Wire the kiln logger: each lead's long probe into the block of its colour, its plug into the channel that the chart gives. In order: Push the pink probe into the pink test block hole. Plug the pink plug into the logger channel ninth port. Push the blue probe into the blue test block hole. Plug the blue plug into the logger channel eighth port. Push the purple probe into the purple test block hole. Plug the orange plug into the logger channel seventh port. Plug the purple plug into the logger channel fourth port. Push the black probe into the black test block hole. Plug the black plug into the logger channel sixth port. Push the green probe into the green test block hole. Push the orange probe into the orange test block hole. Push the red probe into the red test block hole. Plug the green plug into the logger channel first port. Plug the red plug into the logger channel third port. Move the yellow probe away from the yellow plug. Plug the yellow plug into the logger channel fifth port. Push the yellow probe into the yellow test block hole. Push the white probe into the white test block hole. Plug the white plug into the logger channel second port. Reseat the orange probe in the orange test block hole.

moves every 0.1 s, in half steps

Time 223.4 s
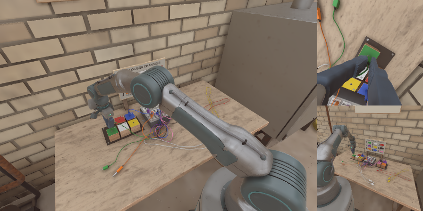C540 R419665407498600502433497574007e492563352

R504498498
hold
R507506496
R507514496
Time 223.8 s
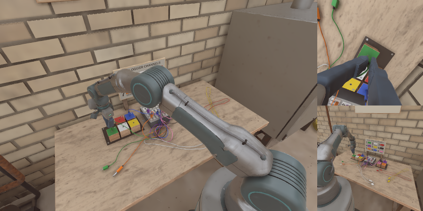C540 R419666407497600503433496574007e492563352

R508522494
R510526495
R511526494
R511532494
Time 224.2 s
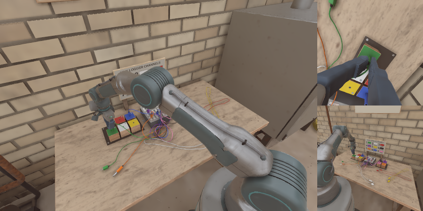C540 R419669407497600503433495574007e491564352

R511530494
R513530493
R514534491
R514538491
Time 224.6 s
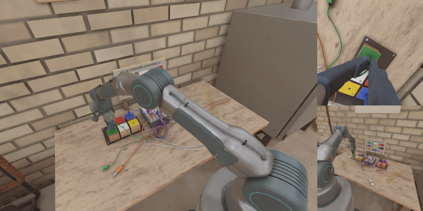C540 R419670407496600504433494574006e491565352

R514540491
hold
hold
R510522493
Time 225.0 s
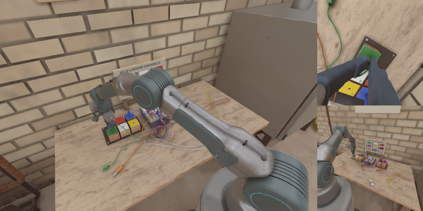C540 R419670407496600504433495574006e491565353

R507506496497500494513
R506502497
R506502497499500499500
hold
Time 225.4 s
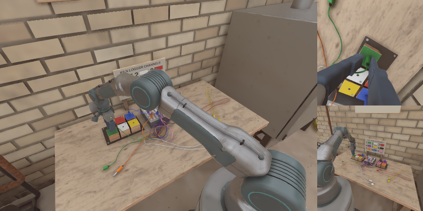C540 R419671407498600502433497574019e491566353

R507494498
R507488498
R504480498
R503462500
